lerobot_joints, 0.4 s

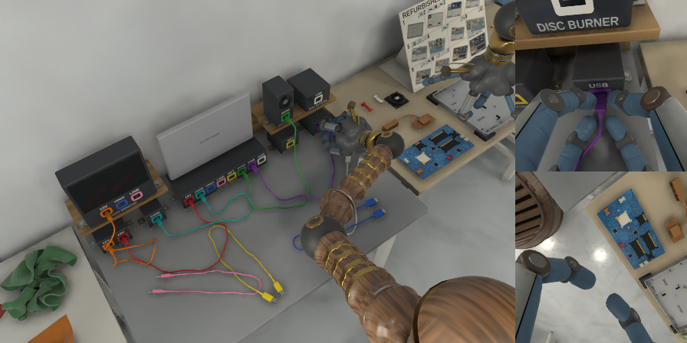R joints 82 99 -87 130 -81 87 -53, 494 -401 298, 0 0 -100, 17 -98 0, 26, tips 0 -22 163, 146 0 157, 0 23 162, -145 0 159. L joints -7 53 -81 66 -8 -73 -142, 835 -216 44, 86 3 -51, 35 -76 55, 28, tips 0 25 181, 21 0 179, 0 -22 177, -22 0 177. Torso joints 351. Base. Camera 87 520 1184, 52 -31 -80, -56 -83 -5
{"right_j1.pos": 82.3, "right_j2.pos": 98.8, "right_j3.pos": -86.7, "right_j4.pos": 129.7, "right_j5.pos": -81.2, "right_j6.pos": 87.0, "right_j7.pos": -52.6, "right_grip.pos": 13, "right_thumb_x.pos": 0.0, "right_thumb_y.pos": -22.5, "right_thumb_z.pos": 162.8, "right_index_x.pos": 145.7, "right_index_y.pos": 0.1, "right_index_z.pos": 157.5, "right_middle_x.pos": 0.0, "right_middle_y.pos": 22.8, "right_middle_z.pos": 162.5, "right_ring_x.pos": -144.7, "right_ring_y.pos": -0.1, "right_ring_z.pos": 158.8, "left_j1.pos": -7.1, "left_j2.pos": 53.2, "left_j3.pos": -80.6, "left_j4.pos": 66.1, "left_j5.pos": -7.8, "left_j6.pos": -73.1, "left_j7.pos": -142.0, "left_grip.pos": 14, "left_thumb_x.pos": 0.0, "left_thumb_y.pos": 24.9, "left_thumb_z.pos": 180.6, "left_index_x.pos": 21.5, "left_index_y.pos": -0.1, "left_index_z.pos": 179.2, "left_middle_x.pos": -0.4, "left_middle_y.pos": -22.5, "left_middle_z.pos": 177.4, "left_ring_x.pos": -22.1, "left_ring_y.pos": 0.0, "left_ring_z.pos": 177.3, "t1.pos": 351.2, "forward.pos": 0.0, "left.pos": 0.0, "turn_left.pos": 0.0}

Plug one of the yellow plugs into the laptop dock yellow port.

{"right_j1.pos": 82.4, "right_j2.pos": 98.8, "right_j3.pos": -86.6, "right_j4.pos": 129.8, "right_j5.pos": -81.2, "right_j6.pos": 87.0, "right_j7.pos": -52.6, "right_grip.pos": 13, "right_thumb_x.pos": 0.0, "right_thumb_y.pos": -22.4, "right_thumb_z.pos": 162.9, "right_index_x.pos": 145.7, "right_index_y.pos": 0.1, "right_index_z.pos": 157.4, "right_middle_x.pos": 0.0, "right_middle_y.pos": 23.0, "right_middle_z.pos": 162.7, "right_ring_x.pos": -146.7, "right_ring_y.pos": 0.0, "right_ring_z.pos": 157.4, "left_j1.pos": -7.4, "left_j2.pos": 54.7, "left_j3.pos": -77.5, "left_j4.pos": 65.8, "left_j5.pos": 0.6, "left_j6.pos": -74.0, "left_j7.pos": -148.0, "left_grip.pos": 16, "left_thumb_x.pos": 0.0, "left_thumb_y.pos": 26.8, "left_thumb_z.pos": 179.5, "left_index_x.pos": 26.0, "left_index_y.pos": 0.4, "left_index_z.pos": 179.3, "left_middle_x.pos": -0.4, "left_middle_y.pos": -26.4, "left_middle_z.pos": 179.0, "left_ring_x.pos": -26.5, "left_ring_y.pos": 0.0, "left_ring_z.pos": 178.9, "t1.pos": 351.1, "forward.pos": 0.1, "left.pos": 0.0, "turn_left.pos": 0.0}
